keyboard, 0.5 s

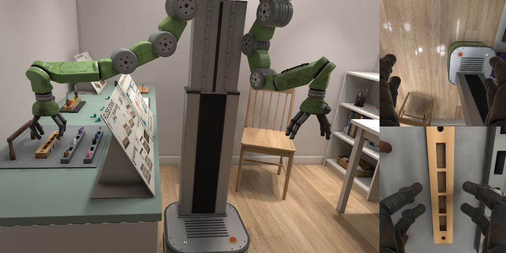R -542 442 1075, -2 99 12, 99 0 14, 56, tips 18 -36 146, 18 36 147, -18 35 147, -18 -35 147. L 486 367 1034, 0 100 0, -99 0 -12, 126, tips 18 74 147, 18 -74 147, -18 -74 147, -18 74 147. Base. Camera 502, 2 33 94, 100 -6 0

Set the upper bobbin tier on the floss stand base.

R> a1 f17 s1
